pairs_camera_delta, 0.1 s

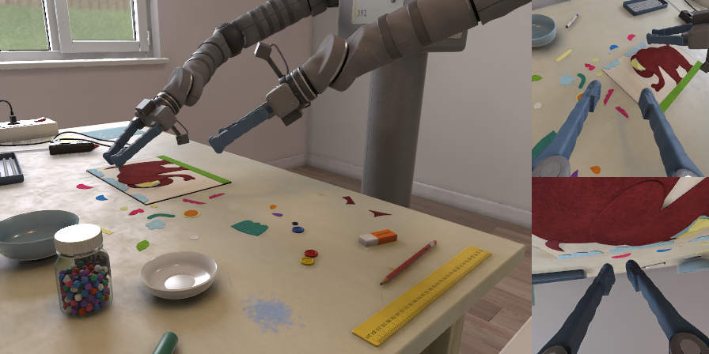R -340 -43 988, -56 73 -40, 74 21 -64, 18. L -80 -75 838, -82 50 28, 14 -30 94, 60. Camera 314, 1 -95 -31

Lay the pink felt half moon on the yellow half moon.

R: position x=-18 y=+8 z=-18 rotation rx=+0.0 ry=+0.9 rz=+0.3 | L: position x=+0 y=+0 z=+0 rotation rx=-0.1 ry=+0.0 rz=+0.0
